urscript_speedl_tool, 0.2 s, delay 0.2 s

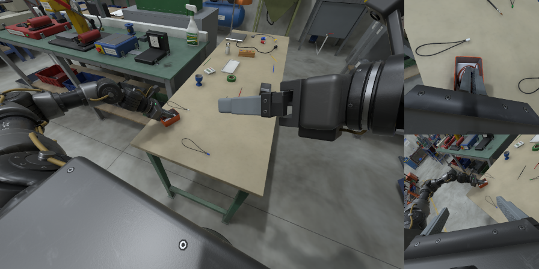R 83 157 200, -59 52 62, 80 29 52, 110. L -157 521 551, 60 73 34, 50 0 -87, 6. Camera 558, 0 77 63, 100 0 0

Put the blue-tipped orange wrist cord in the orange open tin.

speedl(in_tool([0.000, 0.000, 0.000, 0.00, 0.00, 0.00]), a=5) # right
rq_move(0) # right
speedl(in_tool([-0.003, -0.001, 0.002, 0.00, 0.00, 0.00]), a=5) # left
rq_move(207) # left
